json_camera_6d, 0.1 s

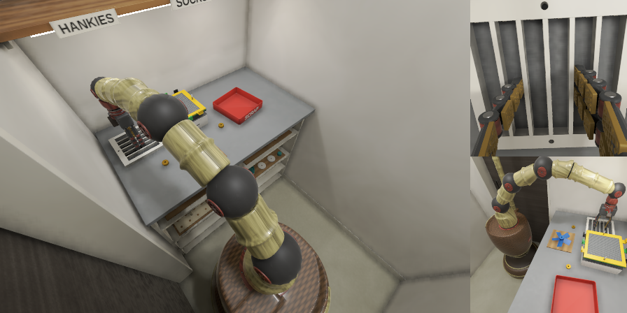R -465 -76 910, -1 59 81, 65 61 -44, 61. Base. Camera 1512, 1 -60 -80
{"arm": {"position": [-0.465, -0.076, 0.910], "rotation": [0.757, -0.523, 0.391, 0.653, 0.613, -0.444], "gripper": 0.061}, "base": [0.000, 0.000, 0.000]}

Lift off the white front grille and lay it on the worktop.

{"arm": {"position": [-0.466, -0.075, 0.910], "rotation": [0.757, -0.524, 0.391, 0.654, 0.613, -0.444], "gripper": 0.051}, "base": [0.000, 0.000, 0.000]}
